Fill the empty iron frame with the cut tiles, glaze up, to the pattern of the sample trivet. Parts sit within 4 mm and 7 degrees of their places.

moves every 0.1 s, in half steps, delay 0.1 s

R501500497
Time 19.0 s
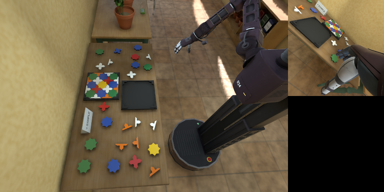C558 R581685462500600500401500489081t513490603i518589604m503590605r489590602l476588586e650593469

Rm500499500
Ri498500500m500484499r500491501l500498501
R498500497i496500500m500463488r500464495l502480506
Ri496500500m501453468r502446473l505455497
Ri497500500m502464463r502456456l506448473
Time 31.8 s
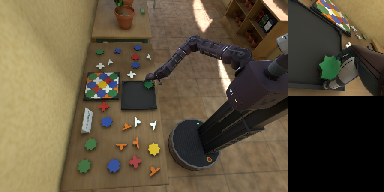C558 R524737427500600500406500533046t513499605i513579605m505536562r492534553l482534548e594661457

R502474499
R501456497r500500502
R501442497r500500501l501500501
R502438499
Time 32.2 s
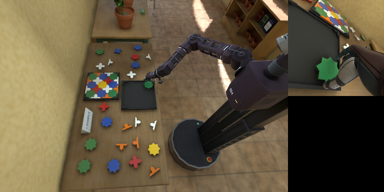C558 R524730427500600500406500533046t513499605i513579605m505536562r492534555l482534549e595658460

R502440499
R502452499l500499501
R501466497
R501482497
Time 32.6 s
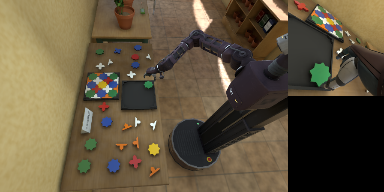C558 R524719428500600500406500533046t513499605i513579605m505536562r492534556l482534550e596654461

hold
hold
hold
B505500502
B514500504
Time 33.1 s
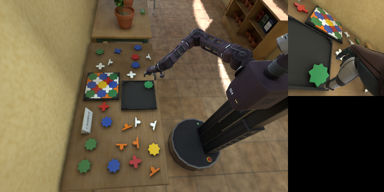C558 R524717427500600500406500533046t513499605i513579605m505536562r492534556l482533550e595653462

B524500507
B533500511
R493502497 B542499514
B549499516
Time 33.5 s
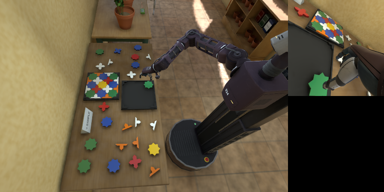C558 R511717423500600500405500531046t513499605i513579605m505536562r492534556l482533550e578653458

B555500517
B560500519
B562500520
B564500521
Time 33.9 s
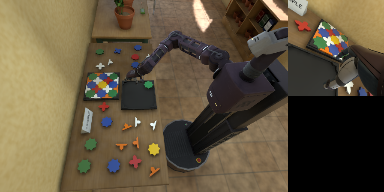C558 R486717413500600500404500526046t513499605i513579605m505536562r492534556l482533550e556653453

B565500521
B563500520
B560500519
B555500518
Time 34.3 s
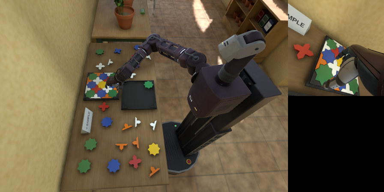C558 R451717397500600500402500519046t513499605i513579605m505536562r492534556l482533550e514653440

B549500516
B543500513
B534500511
B525500508
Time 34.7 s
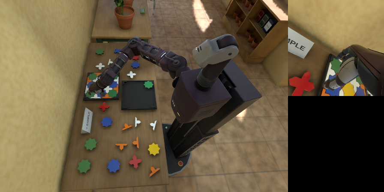C558 R429717385500600500401500515046t513499605i513579605m505536562r492534556l482533550e492653432

B515500505
hold
hold
hold
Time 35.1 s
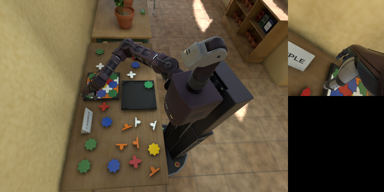C558 R423717381500600500401500514046t513499605i513579605m505536562r492534556l482533550e488653430

hold
hold
hold
hold
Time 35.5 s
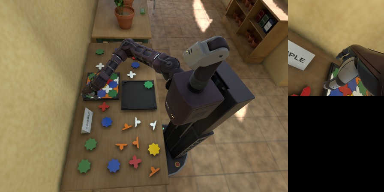C558 R424717381500600500401500514046t513499605i513579605m505536562r492534556l482533550e488653430

hold
R505502485500496500500t500499500i500502500
R506508465500488500500
R508512435500478500500
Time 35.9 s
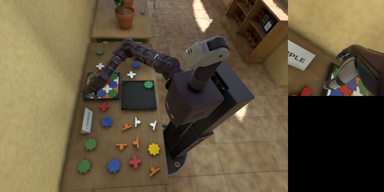C558 R424717379500600500401500511047t513498605i513580605m505536562r492534556l482533550e487654428

R510514410500470500500
R513510391500464500500
R514502383500460500500e463512448
R515498380500458500500e463508443
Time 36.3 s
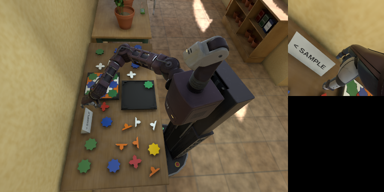C558 R426720359500600500401500487048t513498605i513581605m505536562r492534556l482533550e480658418

R517502379500458500500e465510439
R515526380498460501500e468520430
R514550383498460501500
R513560389500462500500
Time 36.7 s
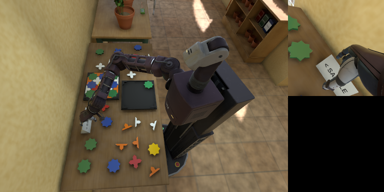C558 R430724333500600500410500457048t513498605i513581605m505536562r492534556l482533550e473663402

R513556403500466500500
R512542427498474501500
R508524457498486501500
R504512481498494501500
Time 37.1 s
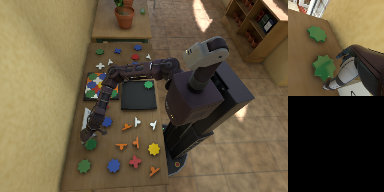C558 R432735314500600500422500438048t513498605i513581605m505536562r492534556l482533550e471668389

hold
hold
hold
R503512501
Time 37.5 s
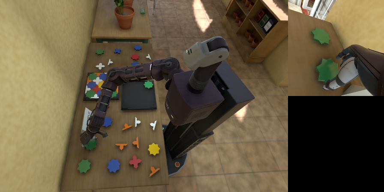C558 R432736313500600500423500436048t513498605i513581605m505536562r492534556l482533550e471669388

R503524501t500504500i500495500
R502522499
R502514499t500504500i500495500
Rt500504500i500496500
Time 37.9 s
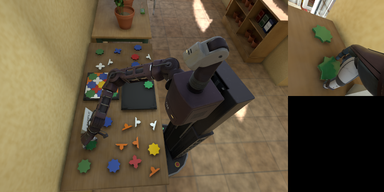C558 R432740313500600500423500437043t513501605i513577605m505536562r492534556l482533550e472671387

Rt500504500
R503500501t500505500i500494500l500500499
Rt501516500i501483500m500500498r500500498l500500498
Rt501526498i502472497m500500497l501500498
Rt501528497i502471496r500500497l501500498
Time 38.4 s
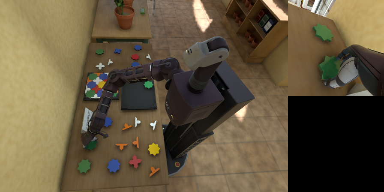C558 R432740313500600499423500437038t513505605i513574606m505536561r492534555l482533549e472671387

R502492499t501529496i502471495m500500497l501501498
R502482499t502529495m500500497r500500498
R502466499r500500498l500500498
R502450499i503471495m500500497r500500498l500500498e488468510
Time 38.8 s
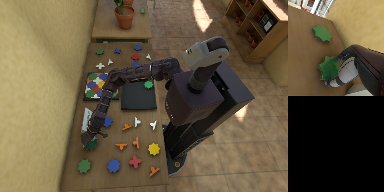C558 R432737313500600500423500437036t513506605i512573606m505537557r492534552l482534547e472670388

R503440498
R503438498t501527496i503472495m500500498r500500498l500500498
R508444505502496499500t501524497i502475496m500500498r500500498
R514454515502492499500t500521498i501479498l500501498
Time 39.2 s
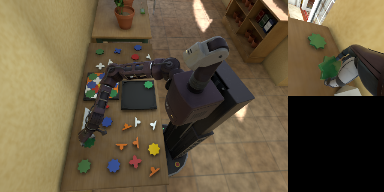C558 R433724314500600500423500436037t513505605i513573606m505537555r492533549l482533544e469662391

R527466535500482500500t501518498i501482498m500501498r500501498
R544478557500470500500t500516499i501484499
R560488573500460500500i501483499l500501499
R566496583500454500500i501484499r500501499
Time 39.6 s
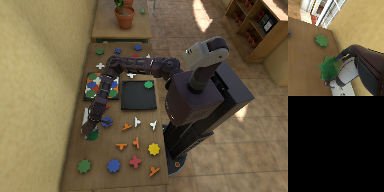C558 R439719323500600500435500424038t513505605i513573606m505537553r492534548l482535543e471658401

R570500588502452499500t501517499i501483499e540460591
R573500591501450497500t501520498i501481498r499501500
R573500591501450497500r499501500
R571500590500452500500i502480498
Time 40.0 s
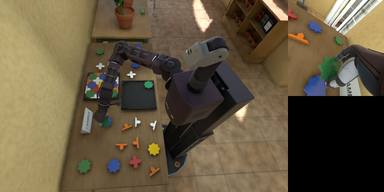C558 R456719346500600500471500404038t512505605i512573605m505538553r491535547l482535542e483649425

R570500588500452500500t501519499i502481499
R572500592501450497500t501517499i502483499r500501500
R571500590501452497500
R571500587502452499500t501520499i501480498
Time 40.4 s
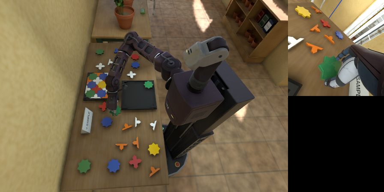C558 R471719366499600500506500400038t512505605i513573606m505538553r491536547l482535542e497645439

R567514585502452499500t501521498i501479497
R563540578501456497500
R553558566501464497500t501523498i502478498
R534564545502476499500t501520498i502481498
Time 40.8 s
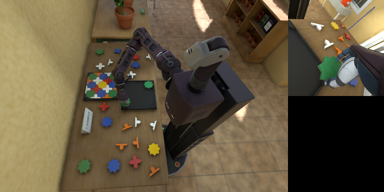C558 R484726383500600500538500407038t512505605i512572605m505538553r491536547l482535542e507645445

R517548522502488499500t501517499i502484499
R507522507t501516499
R503504501500498500500t501515499i501485499
Ri501484499
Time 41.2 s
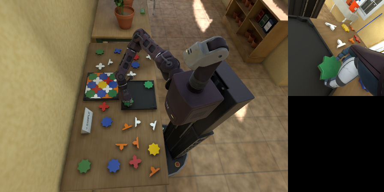C558 R486733386500600500543500410038t512505605i513573606m505538553r491536547l482535542e506646444

Rt501516499
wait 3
R499498498
hold
R501500497
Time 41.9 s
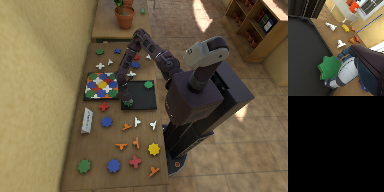C558 R486733386500600500543500410038t512505605i513573606m505538553r491536547l482535542e506646444

R501500497
hold
R501500497
R501508497500502500500
R499518496
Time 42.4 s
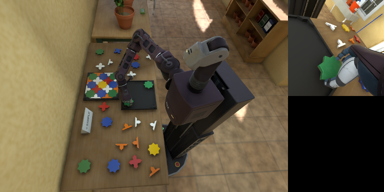C558 R486734386500600500543500410038t512505605i513573606m505538553r491536547l482535542e505647444

R498518494501502502500
R498512494
R497506495
R497504495t501512500i500489500
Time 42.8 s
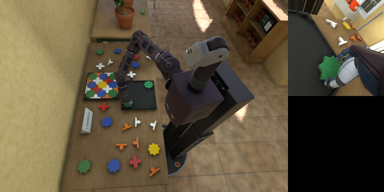C558 R485737385499600500542500409038t512505605i513573606m505538553r491536547l482535542e503648443

Rt500504500i500496500
R501500497t500499500i500501500
Rt500497500i500503500
Rt500495500i500505500
hold
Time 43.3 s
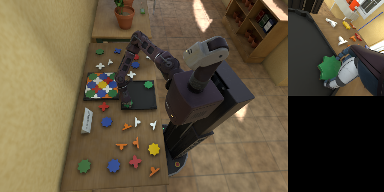C558 R485737385499600500542500409044t513500605i513576606m505538553r491536547l482535542e503648442

Rt500498500m500500501r500499501l500499501
Ri500503500
Ri500504500
hold
Ri500505499
hold
Ri500506499
R501498497i500506499
R501486497
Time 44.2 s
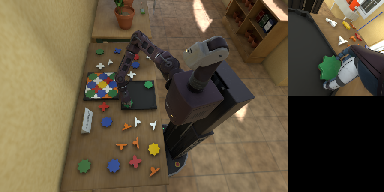C558 R485737385499600500542500409046t513499605i513577606m505538554r491535548l481534543e503648442

R499476496t500499500i500508498m500499503r500500502l501500501
R495478484500504500500i500502499m500500505r500498503l500500501
R486484471500510500500t500499500i500499500m500500505r500499505l501499504
R471490448500516500500m500500505l500499503e469502482
